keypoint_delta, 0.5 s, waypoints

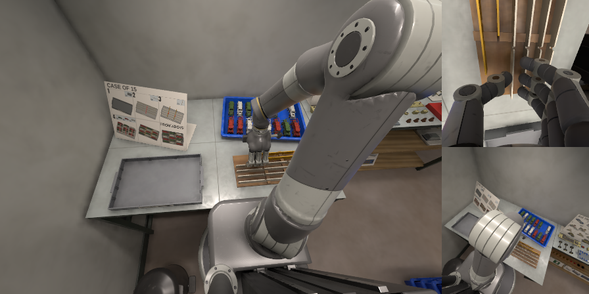R 157 691 376, 2 98 -21, 9 -21 -97, 10, tips 0 -17 176, 30 16 178, 0 16 178, -30 16 178. Base. Head -5 57. Camera 770, 0 84 54, 100 0 0

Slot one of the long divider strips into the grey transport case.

R498538502500500500500500500t500499500i500499500m500499500r500499499 B500500499
